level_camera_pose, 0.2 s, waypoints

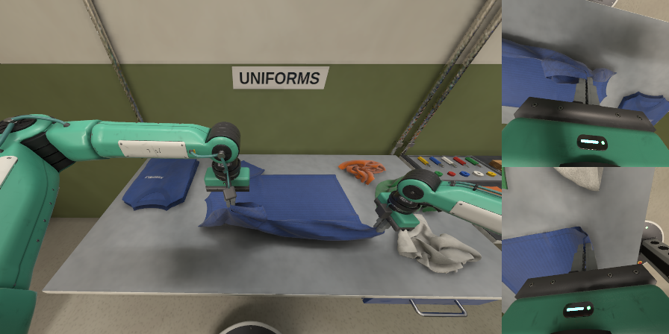R 440 529 305, 0 100 0, 0 0 -100, 3. L -60 402 313, -1 100 0, -100 -1 0, 2. Base. Head 0 40. Camera 1436, 0 64 76, 100 0 0
R610632326500600500500500400003 L485601328499600500400499500002 B500500500 E500500

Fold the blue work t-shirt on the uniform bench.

R610632323500600500500500400002 L485600320499600499400499500000
